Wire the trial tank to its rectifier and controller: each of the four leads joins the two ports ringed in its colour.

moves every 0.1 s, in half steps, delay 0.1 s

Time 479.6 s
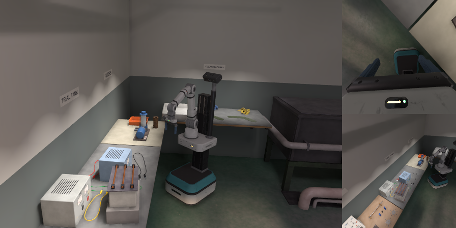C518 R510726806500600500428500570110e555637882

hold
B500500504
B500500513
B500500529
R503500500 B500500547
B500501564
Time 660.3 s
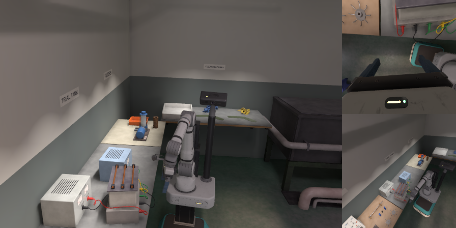C518 R500704556480598498490500599110e536636647

hold
hold
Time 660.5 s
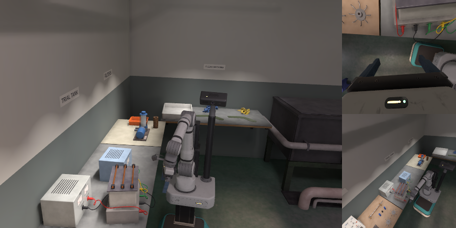C518 R500704556480598498489500599110e536636647

done
